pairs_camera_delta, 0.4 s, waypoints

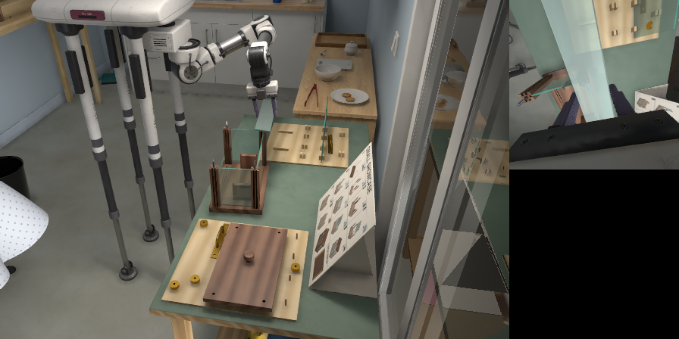R 44 -210 1619, 15 84 53, 98 -5 -20, 54. Base. Camera 965, -1 -84 -55

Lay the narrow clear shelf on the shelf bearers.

position x=-69 y=+42 z=-104 rotation rx=-1.2 ry=+1.3 rz=-4.9 grip=-10
